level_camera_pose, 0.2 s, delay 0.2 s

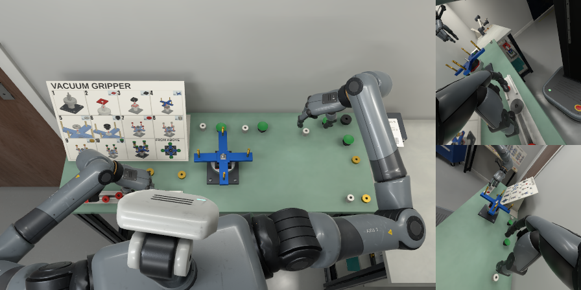R 292 927 540, 1 100 1, -99 1 17, 38, tips 17 9 124, 27 84 125, 6 44 75, -13 40 67. L -242 1097 378, 1 100 -1, -100 1 -1, 27, tips 17 -16 108, 27 -77 109, 6 -44 75, -13 -40 67. Camera 1141, 0 89 45, 100 0 0
R573732385501600501401501517038t500500500i500500500m500500500r500500500 L440774345501600499400501499027t500500500i500500500m500500500r500500500

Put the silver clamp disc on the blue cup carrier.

Rt501500500 L439779344501600499400501499025t500497500i500503500
